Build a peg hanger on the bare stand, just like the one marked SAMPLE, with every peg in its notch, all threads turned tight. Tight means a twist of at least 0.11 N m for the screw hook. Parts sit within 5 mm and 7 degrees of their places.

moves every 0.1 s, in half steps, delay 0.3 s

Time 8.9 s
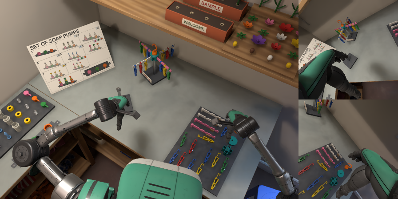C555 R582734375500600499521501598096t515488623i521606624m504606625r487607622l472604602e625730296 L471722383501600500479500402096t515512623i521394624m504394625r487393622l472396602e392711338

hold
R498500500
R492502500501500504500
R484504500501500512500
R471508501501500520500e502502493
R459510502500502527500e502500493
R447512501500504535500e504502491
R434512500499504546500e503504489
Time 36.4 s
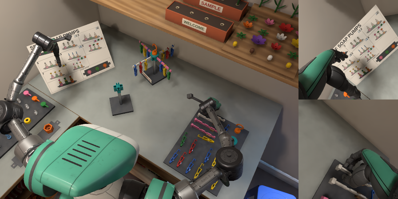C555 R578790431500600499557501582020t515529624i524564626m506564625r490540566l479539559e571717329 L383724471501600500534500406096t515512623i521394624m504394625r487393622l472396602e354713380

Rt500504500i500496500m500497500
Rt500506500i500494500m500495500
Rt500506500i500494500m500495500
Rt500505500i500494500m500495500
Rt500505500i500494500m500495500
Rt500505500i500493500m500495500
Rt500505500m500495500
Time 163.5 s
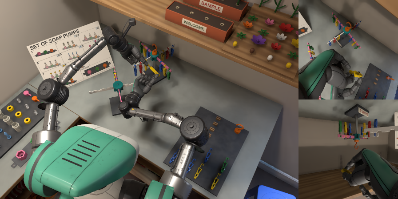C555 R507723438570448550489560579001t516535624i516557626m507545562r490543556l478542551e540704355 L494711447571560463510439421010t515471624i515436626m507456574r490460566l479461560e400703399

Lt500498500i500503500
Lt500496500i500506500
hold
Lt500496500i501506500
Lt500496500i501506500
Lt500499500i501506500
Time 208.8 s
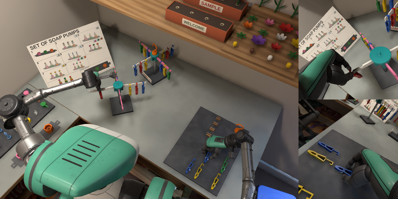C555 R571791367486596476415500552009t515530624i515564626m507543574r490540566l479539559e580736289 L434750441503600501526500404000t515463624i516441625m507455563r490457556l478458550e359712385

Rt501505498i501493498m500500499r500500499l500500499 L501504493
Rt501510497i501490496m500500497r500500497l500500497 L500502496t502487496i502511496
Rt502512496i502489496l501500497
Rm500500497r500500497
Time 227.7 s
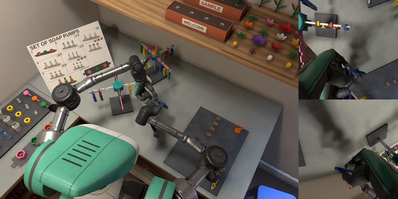C555 R513758419568526568446581524004t516533624i516559626m507544566r490542559l479541553e561735339 L505751425568559456553419474003t515467624i516441626m507457574r490459566l479461559e410714401

Lt500494498i500507497m500500499r500500499l500500499
Lt501489496i501510495m500500497r500500497l500500497
Lt501488496i502511496
Lt501488496i502512496m500500497r500500497
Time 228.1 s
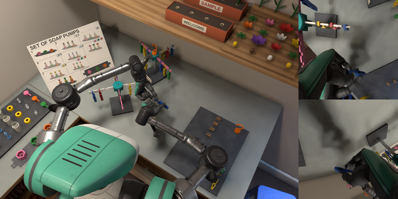C555 R513758419568526568446581524004t516532624i516559626m507544566r490542559l479541553e561735339 L504751425568559456553419474002t515466625i516443626m507457574r490459566l479461559e410714401

Lm500500497r500500497l501499498
Lm500500497l501499498
Lm500500497r500500497l501499498
Rt500503499i500497499 Lm500500497r500500497l500500498
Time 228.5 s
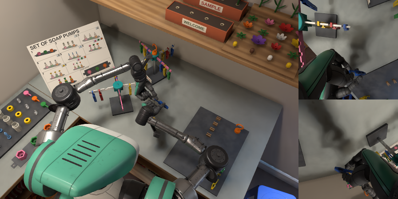C555 R513758419568526568446580524004t516532624i516559626m507544566r490542559l479541553e561735339 L505751425568559456553419474000t515465624i516443626m507456570r490460563l479461556e410714401

Rt501500500i500499500
Rt500499500i500501500 Lm500500497r499499497l500500498
Rt500498500i500502500
Rt500498500i500503500
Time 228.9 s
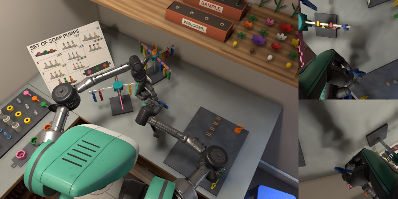C555 R513758419568526568446581524004t516532624i516559626m507544566r490542559l479541553e561735339 L504751425568559456553419474000t515465624i516443626m507456567r491460559l479460553e410714401

Rt500497500i500503500 Lm500499498r500499499l500499499
Rt500497500i500504500
Rt500498500i499504500m500500502r500500502l500500502
Rt500501500i499502500m500498504r500499504l500500503 Lr500499499
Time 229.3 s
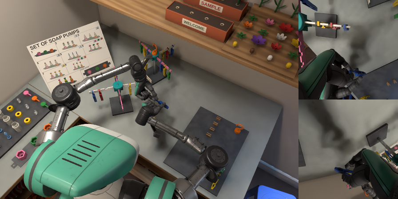C555 R513758419568526568446581524008t516530625i516562626m507544566r490542559l479541553e561735339 L505751425568559456553419474000t515465624i516443626m507456564r490459557l479460552e410714401

Ri499500499r500499505l500500503
R497498497m500499504r500499505
R493496492t499501500r500499503l500500502
R486492482503502501500r500500502
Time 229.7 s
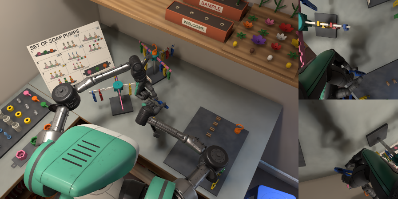C555 R513758419568526568446581524011t516528625i515565626m507543569r490541561l478541555e561735339 L505751425568559456553419474001t515465624i516443626m507455563r490458556l478459551e410714401

R479488470503506503500m499500502
R489486457506520509500m499501502l500499501 L496498501504508499500
R512484448514538518500e503504497 L491496504510520498500
R535486443521556526500e510508487 L485494506517532500500
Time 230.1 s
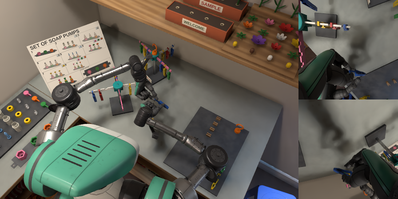C555 R511757417569525568446580525009t515529625i515565625m507542572r490540566l478541557e561735339 L505751425568559456553419474001t515465624i516443626m507455563r490458556l478459551e410714401

R550488441527568530500m500501501l500499501 L483492507522542500500
R554490442530570531500 L480490508526548500500
R551492445531568529500 L477492507526550500500
R545496450529566525500l501500501e516482487 L477492507526550500500
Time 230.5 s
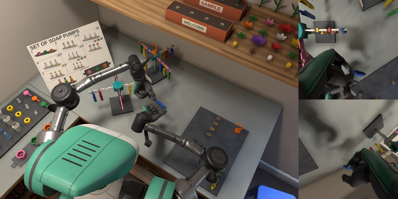C555 R515754406582529549446568549009t515530625i515565625m506543574r490540566l478540558e561736338 L502751426561562450547422459001t515465624i516443626m507455563r490458556l478459551e410713401

R540500454530562522500e527418491 L479492506525550499500
R540500454532562522500e530372490 L479490506525550499500
R542502453534564521500e521366487 L479490506525550499500
R543504451534568521500e506376487 L479490506526550500500
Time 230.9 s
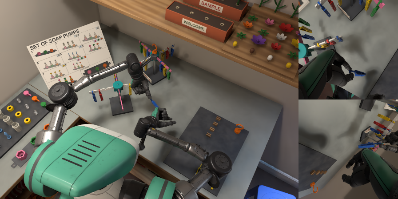C555 R525753394591540515467545583010t515530625i515565625m506544574r490540566l479539559e564738334 L497749428542572444527432432001t515465624i516443626m507455563r490458556l478459551e407712401

R543508451539570521500e494390485 L480492504526550500500
R541510451540572520500e493400481 L478492504526548500500
R538512450542572518500 L478490504525548499500
R538516448541574516500e487432484 L477492503525550499500
